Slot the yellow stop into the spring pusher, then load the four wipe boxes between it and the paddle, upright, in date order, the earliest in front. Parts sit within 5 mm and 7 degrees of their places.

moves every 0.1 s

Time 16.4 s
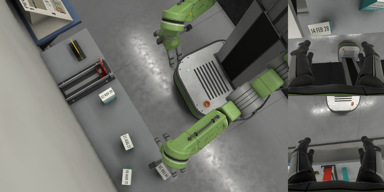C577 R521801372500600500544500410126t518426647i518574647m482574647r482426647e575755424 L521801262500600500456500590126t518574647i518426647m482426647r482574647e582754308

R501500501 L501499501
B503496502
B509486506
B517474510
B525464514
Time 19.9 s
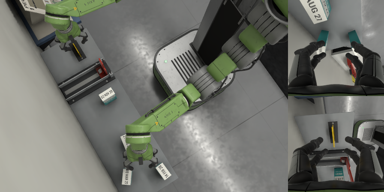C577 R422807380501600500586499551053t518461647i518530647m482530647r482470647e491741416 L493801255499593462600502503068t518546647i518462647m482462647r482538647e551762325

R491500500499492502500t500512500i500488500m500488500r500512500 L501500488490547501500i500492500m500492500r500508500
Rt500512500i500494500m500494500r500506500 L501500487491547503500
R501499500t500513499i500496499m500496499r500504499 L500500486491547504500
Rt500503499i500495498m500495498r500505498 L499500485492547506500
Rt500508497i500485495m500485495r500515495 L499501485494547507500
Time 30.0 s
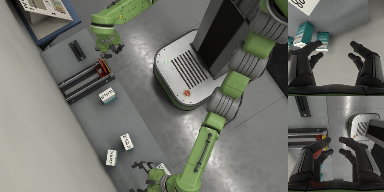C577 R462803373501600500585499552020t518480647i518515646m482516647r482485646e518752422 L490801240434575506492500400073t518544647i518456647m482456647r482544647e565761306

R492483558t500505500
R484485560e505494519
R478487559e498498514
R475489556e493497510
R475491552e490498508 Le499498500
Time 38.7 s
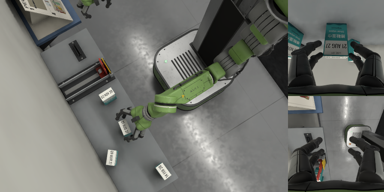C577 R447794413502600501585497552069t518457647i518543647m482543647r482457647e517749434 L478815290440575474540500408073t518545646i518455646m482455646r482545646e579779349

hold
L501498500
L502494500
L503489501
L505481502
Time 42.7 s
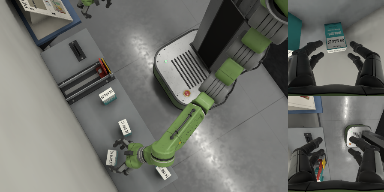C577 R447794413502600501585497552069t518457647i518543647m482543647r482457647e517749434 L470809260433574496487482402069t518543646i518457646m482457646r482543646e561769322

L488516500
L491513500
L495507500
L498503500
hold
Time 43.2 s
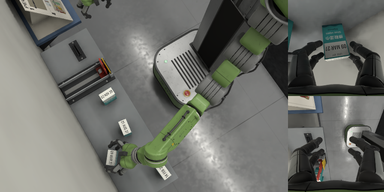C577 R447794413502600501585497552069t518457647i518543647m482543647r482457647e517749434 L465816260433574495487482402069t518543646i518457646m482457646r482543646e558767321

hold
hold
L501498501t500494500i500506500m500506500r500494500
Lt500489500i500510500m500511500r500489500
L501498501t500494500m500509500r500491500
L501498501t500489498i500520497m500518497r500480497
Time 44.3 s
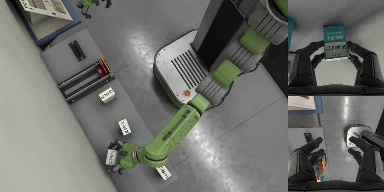C577 R447794413502600501585497552069t518457647i518543647m482543647r482457647e517749434 L465813260433574495487482402054t518534646i518464646m482467646r482536646e559768321

L501474513
L501470518
L501469520
L500475517
L500484512501500500500
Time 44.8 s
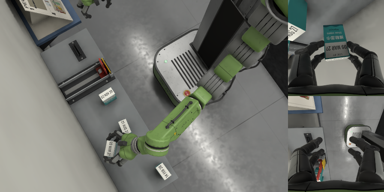C577 R447794413502600501585497552069t518457647i518543647m482543647r482457647e517749434 L465799269433574495488482402054t518534646i518464646m482467646r482536646e560768326

L500492506
hold
hold
hold
L502493503e499502500
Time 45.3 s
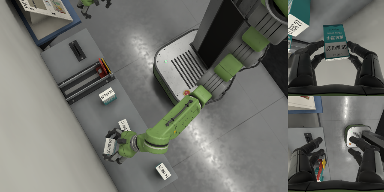C577 R447794413502600501585497552069t518457647i518543647m482543647r482457647e517749434 L465797270433574495488483402054t518534646i518464646m482467646r482536646e560768326

L502486508500499500500e500502502
L501479519500496500500e502503510
L501474531500493500500e504504518
L502473544501490499500e506506524
L502473552501488499500e506506527
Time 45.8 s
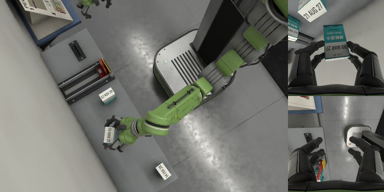C577 R447794413503600501585497552069t518457647i518543647m482543647r482457647e517749434 L466786283434575489498483401054t518534646i518464646m482467646r482536646e562771334

L502474555500488500500
L502475556501488500500
L502481556501488500500
L502490555501487500500
L502504554501487500500
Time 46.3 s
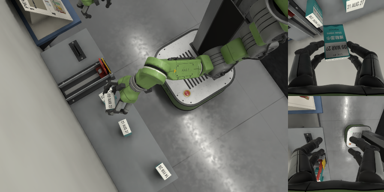C577 R447794413503600501585497552069t518457647i518543647m482543647r482457647e517749434 L467775313439575473522484404054t518534646i518464646m482467646r482536646e565772348

L502516554501488500500
L502522554501488500500
L502526554501488500500
L502527553501488500500
L500526550501489500500
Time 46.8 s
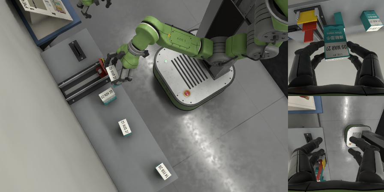C577 R447794413502600501585497552069t518457647i518543647m482543647r482457647e517749434 L467787342447575460544484412054t518534646i518464646m482467646r482536646e569775358

L494521542501491500500
L487514533501494500500
L479508522501497500500
L475503511
L476500502
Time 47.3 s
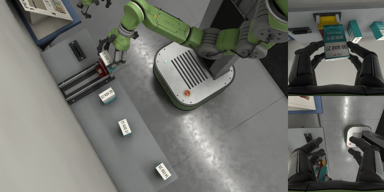C577 R447794413502600501585497552069t518457647i518543647m482543647r482457647e517749434 L458795358452575455554485417054t518534646i518464646m482467646r482536646e559772365

L479499495
L485498493
L491498494
L496499497
hold
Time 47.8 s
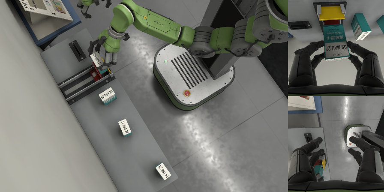C577 R447794413502600501585497552069t518457647i518543647m482543647r482457647e517749434 L451795356452576456553485417054t518534646i518464646m482467646r482536646e553769365

hold
L501505499
L501512499500499500500
L502520500
L502524500
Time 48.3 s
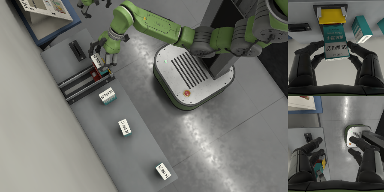C577 R447794413502600501585497552069t518457647i518543647m482543647r482457647e517749434 L451800356452576455554485417054t518534646i518464646m482467646r482536646e554770365

L503524500
L503521500
L503519501
L503516501
L503511501
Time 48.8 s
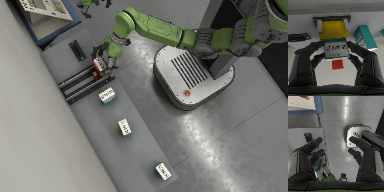C577 R447794413502600501585497552069t518457647i518543647m482543647r482457647e517749434 L452811356452575455554485417054t518534646i518464646m482467646r482536646e556772365

L502507500
L503506500500500500500
hold
L502505500500500499500
hold
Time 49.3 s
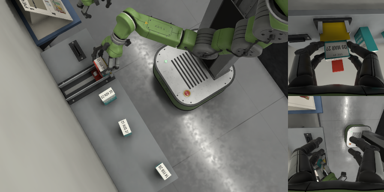C577 R447794413502600501585497552069t518457647i518543647m482543647r482457647e517749434 L452812356452575455555486418053t518534646i518465646m482467646r482536646e556773365

hold
L502500499
L501496499
L499488498
L498481498
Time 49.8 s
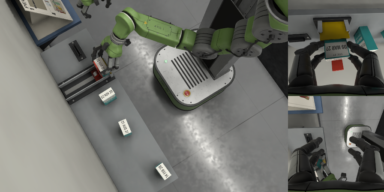C577 R447794413503600501585497552069t518457647i518543647m482543647r482457647e517749434 L452811356452576455555486418054t518534646i518464646m482467646r482536646e556772365

L498481498
L499486498
hold
hold
L500498499
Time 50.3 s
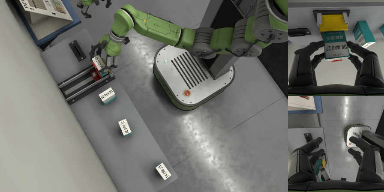C577 R447794413503600501585497552069t518457647i518543647m482543647r482457647e517749434 L451805356452576455555485418054t518534646i518464646m482467646r482536646e555771365

hold
hold
L501502499
L502508500
L503514501
L503517501
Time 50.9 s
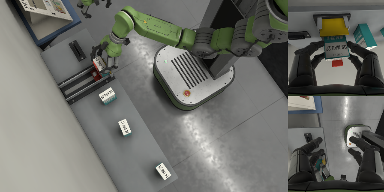C577 R447794413502600501585497552069t518457647i518543647m482543647r482457647e517749434 L452810356453576455555485418054t518534646i518464646m482467646r482536646e555772365

L503514500
L502509500
L502505500
hold
L502503500499501500500
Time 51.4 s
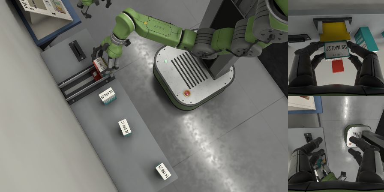C577 R447794413502600501585497552069t518457647i518543647m482543647r482457647e517749434 L452813356452575455555486418053t518534646i518465646m482467646r482536646e556772365

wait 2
Lt500486497i500524494m500522494r500475494
L503501499t500495499i500508499m500508499r500491499
L503500499t500501500i500499500m500499500r500501500
L503499500t500501500m500499500r500501500
L504493502t500502500i500499500m500499500r500501500
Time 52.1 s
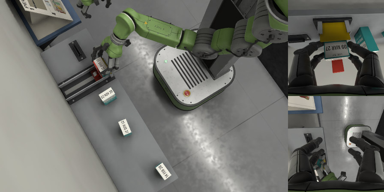C577 R447794413503600501585497552069t518457647i518543647m482543647r482457647e517749434 L452813356452575455555486418058t518536646i518462646m482464646r482538646e556773365

L507486504t500502500i500499500m500499500r500502500
L514474509t500506500i500496500m500494500r500505500
L521466511501501500500t500508500i500493500m500491500r500507500e511502501
L528468504502502501500t500506500i500495500m500493500r500505500e518505497
L531475492502502501500r500502500e525507491
